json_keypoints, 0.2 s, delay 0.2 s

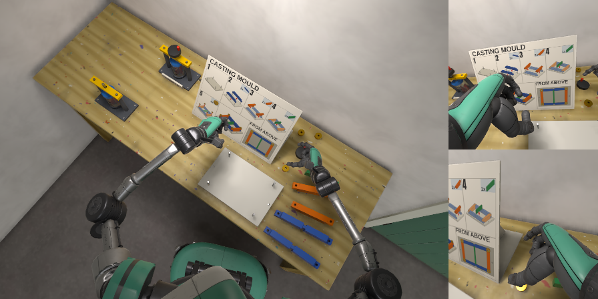R 617 -190 112, 20 64 -74, 95 -30 -1, 54, tips 15 -1 124, 15 94 126, 6 43 74, -10 41 66, -21 39 59. L 581 88 232, 2 -45 -89, -100 5 -5, 19, tips 17 -23 106, 17 -70 108, 6 -43 74, -10 -40 66, -21 -39 59. Base. Camera 180 -3 1282, 32 7 -95, 23 -97 0
{"right": {"points": [593.3, -266.6, 201.3, 581.8, -178.7, 112.3, 652.4, -201.2, 111.9], "thumb": [15.3, -0.6, 124.4], "index": [14.9, 93.8, 125.6], "middle": [6.3, 43.2, 74.0], "ring": [-9.9, 40.7, 65.7], "little": [-21.3, 38.7, 59.3]}, "left": {"points": [578.6, 141.2, 339.7, 562.1, 88.5, 231.4, 600.6, 86.8, 233.3], "thumb": [16.9, -23.1, 106.4], "index": [16.9, -70.2, 107.8], "middle": [6.4, -43.4, 74.2], "ring": [-9.8, -40.3, 66.2], "little": [-21.4, -39.3, 59.4]}, "base": [0.0, 0.0, 0.000]}

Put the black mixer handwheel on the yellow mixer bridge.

{"right": {"points": [639.6, -312.2, 163.4, 619.1, -239.3, 63.2, 691.3, -257.4, 62.9], "thumb": [15.3, -0.2, 124.4], "index": [15.0, 93.9, 125.5], "middle": [6.3, 43.2, 74.1], "ring": [-10.0, 40.6, 65.4], "little": [-20.6, 38.8, 59.0]}, "left": {"points": [578.7, 141.4, 339.7, 561.8, 88.7, 231.4, 600.9, 86.9, 233.3], "thumb": [16.9, -22.4, 106.7], "index": [17.4, -70.1, 107.6], "middle": [6.4, -43.4, 74.3], "ring": [-9.8, -40.3, 65.5], "little": [-21.0, -39.3, 59.5]}}
